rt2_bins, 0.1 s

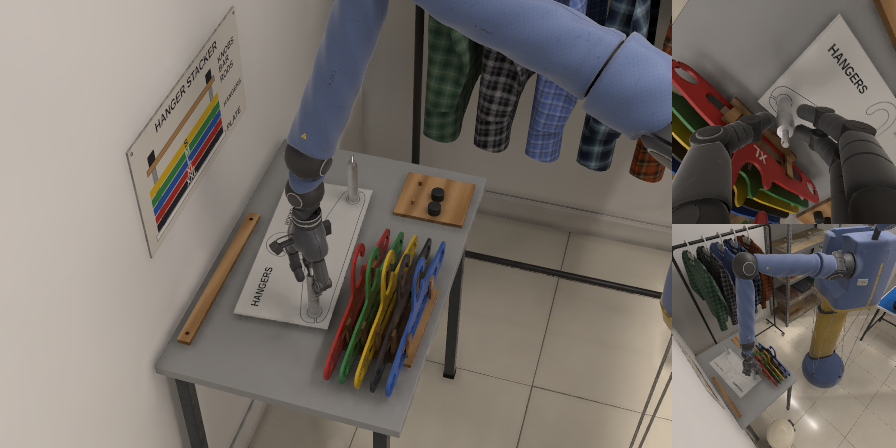R 339 -859 896, -1 -1 -100, -24 -97 1, 30, tips 0 -27 176, 15 26 178, -15 25 178. Base. Camera 1211 302 2504, -45 -55 -71, -75 66 -3

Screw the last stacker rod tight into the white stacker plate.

0 128 128 128 128 127 142 205 128 128 128 128 128 128 128 128 128 128 128 128
